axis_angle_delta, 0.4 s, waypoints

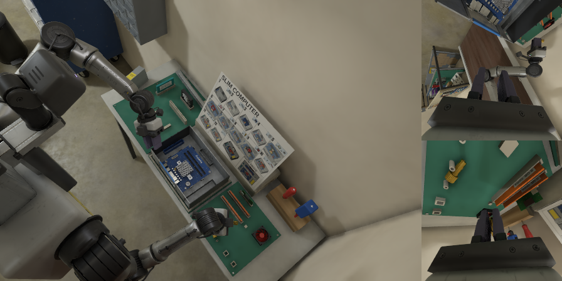R 397 -395 95, 42 -29 -86, 78 60 18, 8. L 403 0 241, -34 -57 -75, 33 -82 47, 27. Base. Camera 136 -412 1254, 38 23 -90, 65 -76 8

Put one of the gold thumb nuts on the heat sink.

right position: -0.6 5.5 2.3; rotation: -0.67 0.01 0.75 35.8; gripper: 0.5
left position: 0.5 -9.0 -3.0; rotation: -0.05 0.81 0.58 35.4
base: 0.0 0.0 -0.1
